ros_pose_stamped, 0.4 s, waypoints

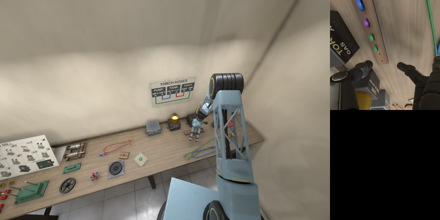R 722 135 891, -3 22 -97, -98 -20 -1, 66, tips 0 -45 173, 30 124 157, 0 44 175, -30 123 158. Base. Head 15 45. Camera 19 224 1828, 68 19 -71, 27 -96 0
pose: {position: {x: 0.7216, y: 0.1352, z: 0.8909}, orientation: {x: -0.769, y: 0.629, z: 0.084, w: 0.076}}
gripper: {position: 0.0656}
thumb: {thumb_x: 0.0000, thumb_y: -0.0454, thumb_z: 0.1728}
index: {index_x: 0.0303, index_y: 0.1241, index_z: 0.1573}
middle: {middle_x: 0.0000, middle_y: 0.0435, middle_z: 0.1751}
ring: {ring_x: -0.0303, ring_y: 0.1233, ring_z: 0.1583}
base: {forward: 0.0000, left: 0.0000, turn_left: 0.000}
head: {pan: 0.269, tilt: 0.785}

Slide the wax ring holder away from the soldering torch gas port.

pose: {position: {x: 0.7253, y: 0.1713, z: 0.8638}, orientation: {x: -0.844, y: 0.524, z: 0.101, w: 0.053}}
gripper: {position: 0.0676}
thumb: {thumb_x: 0.0000, thumb_y: -0.0465, thumb_z: 0.1728}
index: {index_x: 0.0303, index_y: 0.1244, index_z: 0.1572}
middle: {middle_x: 0.0000, middle_y: 0.0444, middle_z: 0.1751}
ring: {ring_x: -0.0303, ring_y: 0.1253, ring_z: 0.1563}
base: {forward: 0.0003, left: 0.0000, turn_left: 0.000}
